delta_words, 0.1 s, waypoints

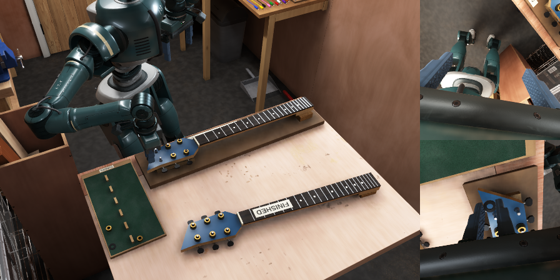R -188 978 874, -1 100 0, -43 0 90, 18. L -104 791 1193, 0 100 0, -55 0 -83, 110. Base. Camera 2036, 0 72 70, 100 0 0

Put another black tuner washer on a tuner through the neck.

R right 5 away 33 tipaway 0 close 9 L right 0 B500500500
